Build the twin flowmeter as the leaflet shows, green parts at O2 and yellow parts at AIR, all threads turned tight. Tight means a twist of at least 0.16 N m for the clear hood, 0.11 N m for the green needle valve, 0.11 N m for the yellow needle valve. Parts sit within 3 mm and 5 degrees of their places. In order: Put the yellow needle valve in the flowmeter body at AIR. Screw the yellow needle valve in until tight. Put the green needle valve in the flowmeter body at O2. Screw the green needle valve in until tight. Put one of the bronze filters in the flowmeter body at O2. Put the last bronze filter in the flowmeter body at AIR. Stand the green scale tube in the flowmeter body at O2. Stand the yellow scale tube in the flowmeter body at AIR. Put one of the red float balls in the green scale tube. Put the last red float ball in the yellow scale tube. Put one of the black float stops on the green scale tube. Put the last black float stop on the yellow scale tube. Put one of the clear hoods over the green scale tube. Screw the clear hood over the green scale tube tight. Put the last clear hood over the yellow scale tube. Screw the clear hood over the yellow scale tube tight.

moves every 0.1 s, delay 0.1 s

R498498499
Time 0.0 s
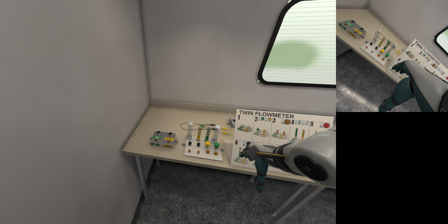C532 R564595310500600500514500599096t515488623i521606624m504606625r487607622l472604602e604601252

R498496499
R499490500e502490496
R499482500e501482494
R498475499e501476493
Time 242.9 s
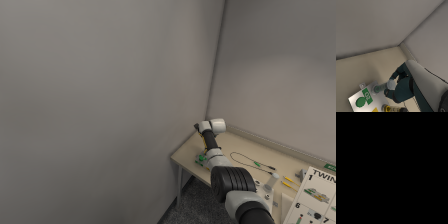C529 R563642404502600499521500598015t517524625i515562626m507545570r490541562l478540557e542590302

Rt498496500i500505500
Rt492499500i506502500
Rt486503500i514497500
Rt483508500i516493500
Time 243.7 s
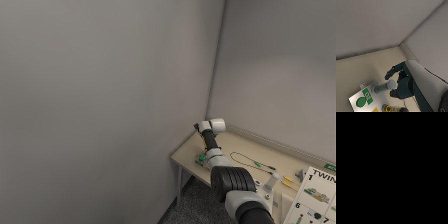C529 R563641404502600499521500598006t500529625i530555625m507545570r490541562l478540557e542590302

Rt515512499i493488496
Ri493489495
Rt515512497i492488494
Ri492488493
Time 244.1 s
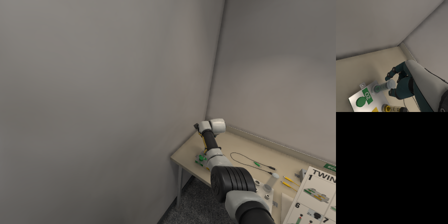C529 R563641404502600499521500598008t503527625i528556625m507545570r490541562l478540557e542590302

Rt515515496
Rt515517495i493487494
hold
Rt513520494i496485494
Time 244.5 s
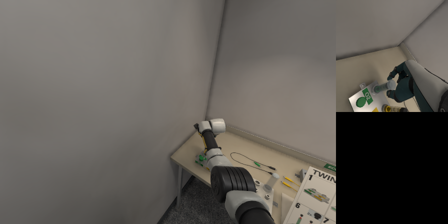C529 R563642404502600499521500598014t511524625i520560626m507545570r490541562l478540557e542590302

hold
Rt504500499i497502500
Rt502497499i498505500
Rt500496500i498505500
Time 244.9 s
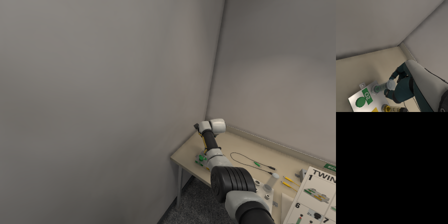C529 R563642404502600499521500598017t516522624i515564626m507545570r490541562l478540557e541590302

Rt496498500i504503500
Rt488501500i511500500
Rt484506500i516495500
Rt485509500i513493500
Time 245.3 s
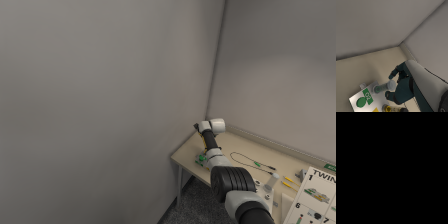C529 R563641404502600499521500598018t506522625i526565626m507545570r490541562l478540557e542590302

Rt494510500i505491499
Rt505513499i496487497
Rt513516498i491483495
Rt516512499i492487496
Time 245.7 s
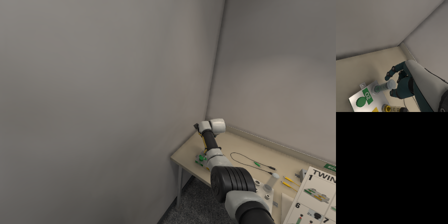C529 R563642404502600499521500598005t500530625i530555625m507545570r490541562l478540557e542590302

hold
Rt515512498i493489494
Rt514514497i492488494
Rt514515496i492488493
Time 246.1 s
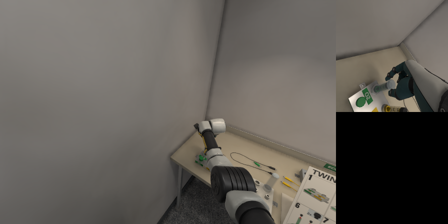C529 R563641404502600499521500598009t504527625i527556625m507545570r490541562l478540557e542590302

Rt515516495
Ri495486494
Rt513519494i496485494
Rt512520494
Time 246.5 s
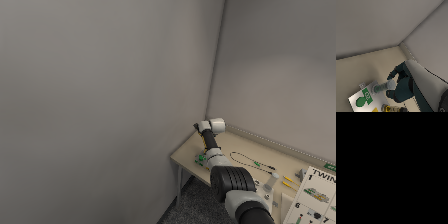C529 R563642404502600499521500598014t511524625i519560626m507545570r490541562l478540557e542590302

Rt506520495i499484495
Rt503512497i500491497
Rt502501499i499501499
Rt502496500i499506500
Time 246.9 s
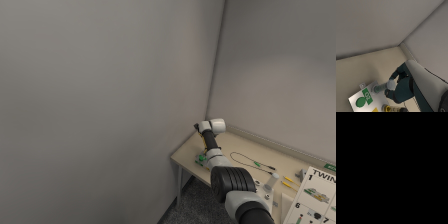C529 R563642404502600499521500598015t515523625i516563626m507545570r490541562l478540557e542590302

Ri499505500
hold
Rt499499500i500501500
Ri501500500
Rt500501500i500501500
Rt499502500i499503500m500499503r500500502l500500501
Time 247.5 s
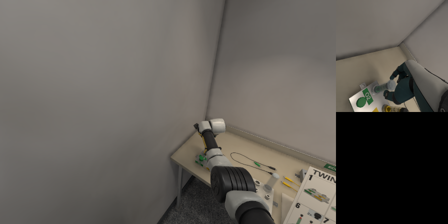C529 R563641404502600499521500598021t516520625i516567626m507545570r490541562l478540557e542590302

Rt499503500i499503500m499499504r500499503l500500502
Rt499504500i500497500r500499503l501499502
Rt499506500i500494500
Rt500501500i501493500
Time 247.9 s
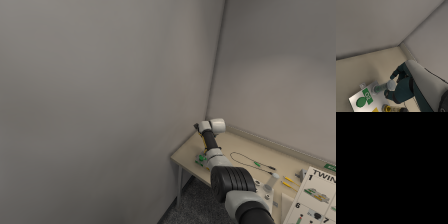C529 R563641404502600499521500598017t515523625i515567626m506543574r491540566l479539559e542590302

Ri501493500
hold
Rt500509498i500494498
Rt501517496i501489496m500500497r500500498l500500498
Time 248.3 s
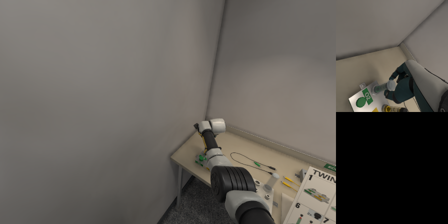C529 R563641404502600499521500598016t515522625i516562626m506544574r491540566l479539559e542589302

Rt501522495i502484494r500500497
Rt501520495m500500497l501500497
Rm500500497r500500497
Rm500500497r500500497l501501497
Rm500500497
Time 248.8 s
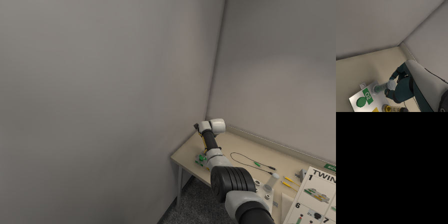C529 R563642404502600499521500598014t515525625i515562626m506544570r491540562l480539556e542590302

Rm500500497r499500497l500500498
Rm500500497l500500498
Rm500500497r500501497l500500498
hold
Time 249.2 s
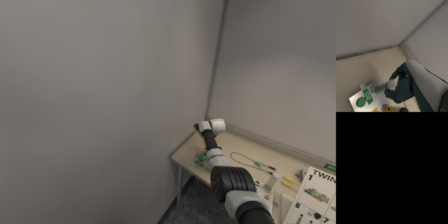C529 R563641404502600499521500598014t515525625i515562626m506544566r490540559l479540553e542590302

Rm500500497l500501499
hold
Rm500501498r499501499l500501499
hold
hold
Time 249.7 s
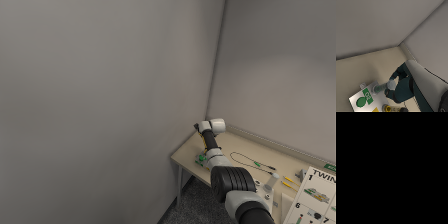C529 R563641404502600499521500598014t515524625i515562626m506545563r490543556l478542551e542590302

Rr500502499l500501499
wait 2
Rt501514497i502487496m500500501r500499501l500500501
Rt500499500i500501500m500500502r500499502l500499502
Rt499495500i500505500m500500503r500499503
Rt494497500i505504500l501499502
Rt488501500i511500500m500500502r500499502
Rt485506500i515495500m500500502l501500502
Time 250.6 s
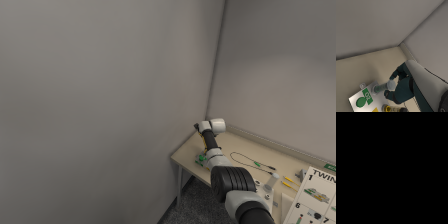C529 R563641404502600499521500598020t512521625i518566626m506545566r490542559l478541553e542590302

Rt487508500i512493500r500500502
Rt496510500i504491499m500500502
Rt507513499i495486497l500500501
Rt513517498i490483495
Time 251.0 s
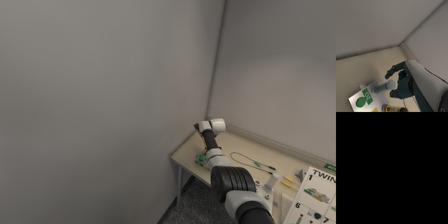C529 R563641404502600499521500598008t498529625i531557625m506545568r490542561l479541555e542590302

Rt516511499
Ri493488495r500500501
Rt515512498m500500501
Rt514514497i493487494
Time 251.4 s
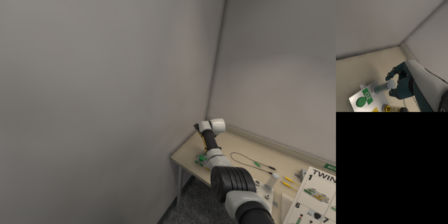C529 R563641404502600500521500598008t503527625i527556626m506545568r490542561l478541555e542590302

Rt514515496i493487493
Rt514516495l500500501
Rt513518495i495485493
Rt513519495i496485494
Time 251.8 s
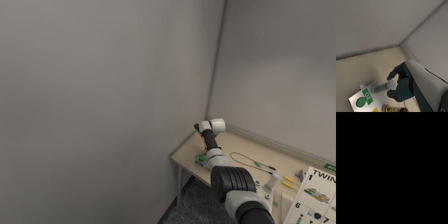C529 R563642404502600499521500598013t508525625i522559626m506545569r490542562l478541556e542590302

Ri497484494
Rt504501500i497502500
Rt502498500i498504500
Rt501496499i499505499
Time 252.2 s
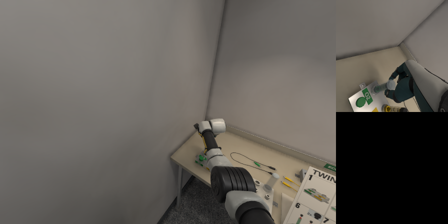C529 R563642404502600499521500598016t514523625i516563626m506545569r490542562l478541556e542590302

Rt498498499i503503499
Rt491500500i509500500
Rt485505500i513496500
Rt485508500i513493500
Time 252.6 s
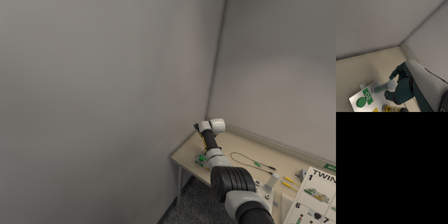C529 R563641404502600499521500598020t509521625i522566625m506545569r490542562l478541556e542590302

Rt492509500i507492500
Rt503512500i499489499
Rt511515499i492484496
Rt514517498i491484494
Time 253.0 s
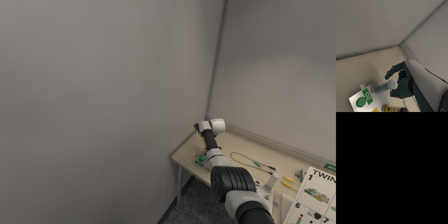C529 R563641404502600499521500598006t499529625i530555625m506545569r490542562l478541556e542590302

Rt515511499i492488495
Rt515511498
Rt515512498i492488494
Rt515514497
